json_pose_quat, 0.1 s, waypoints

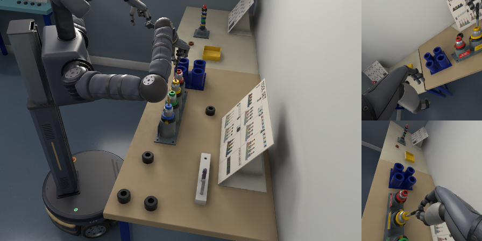R 503 -98 278, 0 0 -100, 87 50 0, 0, tips 15 36 125, 16 57 126, 7 45 63, -10 43 57, -22 42 51. L 419 300 303, 0 0 -100, -96 26 0, 46, tips 15 -16 124, 24 -77 125, 6 -78 125, -10 -40 66, -21 -39 59. Base. Camera 108 -1230 937, 28 71 -65, 95 -31 6
{"right": {"position": [0.503, -0.098, 0.278], "rotation": [0.002, 0.502, 0.865, 0.000], "gripper": 0.000, "thumb": [0.015, 0.036, 0.125], "index": [0.016, 0.057, 0.126], "middle": [0.007, 0.045, 0.063], "ring": [-0.010, 0.043, 0.057], "little": [-0.022, 0.042, 0.051]}, "left": {"position": [0.419, 0.300, 0.303], "rotation": [0.000, 0.607, -0.795, 0.000], "gripper": 0.046, "thumb": [0.015, -0.016, 0.124], "index": [0.024, -0.077, 0.125], "middle": [0.006, -0.078, 0.125], "ring": [-0.010, -0.040, 0.066], "little": [-0.021, -0.039, 0.059]}, "base": [0.000, 0.000, 0.000]}

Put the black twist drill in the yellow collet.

{"right": {"position": [0.504, -0.099, 0.275], "rotation": [0.000, 0.502, 0.865, 0.009], "thumb": [0.016, 0.042, 0.123], "index": [0.017, 0.052, 0.125], "middle": [0.007, 0.044, 0.066], "ring": [-0.010, 0.042, 0.059], "little": [-0.022, 0.041, 0.054]}, "left": {"position": [0.419, 0.299, 0.304], "gripper": 0.047}}
